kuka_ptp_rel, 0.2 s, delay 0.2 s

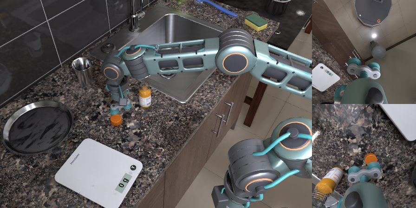R joints 115 17 -5 45 6 -69 46, 700 -449 964, 1 0 -100, 93 37 1, 40. L joints 145 -3 53 90 49 -55 6, 488 -10 1097, 0 0 -100, 0 100 0, 40. Torso joints 625. Camera 682 198 1699, -10 -66 -75, -99 15 0

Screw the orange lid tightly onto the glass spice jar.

R: PTP_REL {A1 -1.05, A2 0.17, A3 0.37, A4 0.09, A5 -0.05, A6 1.13, A7 0.03}
L: PTP_REL {A1 0.02, A2 0.03, A3 0.03, A4 0.06, A5 0.00, A6 0.02, A7 0.03}
